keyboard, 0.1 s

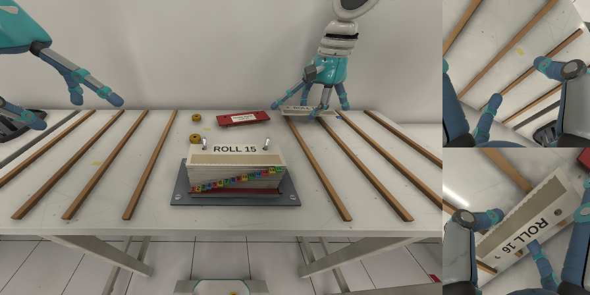R 230 193 354, -1 100 0, 5 0 100, 42, tips 0 -28 123, 91 0 113, 0 27 123, -93 0 112. L -248 109 204, 0 100 0, 0 0 -100, 57, tips 0 35 124, 96 0 109, 0 -35 123, -96 0 109. Base. Head 0 43. Camera 232, 0 68 73, 100 0 0

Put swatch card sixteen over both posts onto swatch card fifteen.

R> a14 r10 s14 x15 ring 2 0 2
